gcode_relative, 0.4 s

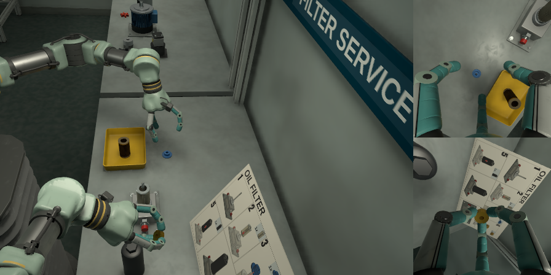R 548 -210 239, 74 0 -67, 67 -12 73, 20, tips 0 -19 145, 16 9 145, -15 8 145. L 603 226 166, 19 -26 -95, -58 -81 10, 88, tips 0 52 147, 45 -26 146, -45 -26 147. Base. Camera 521 -607 931, 20 70 -68, 98 -19 10

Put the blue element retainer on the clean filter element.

T1 G91 G1 X0.0 Y0.0 Z0.0 A0.0 B0.0 C0.0 S5.2
T2 G91 G1 X12.2 Y22.3 Z-65.8 A9.6 B8.1 C8.1 S87.9
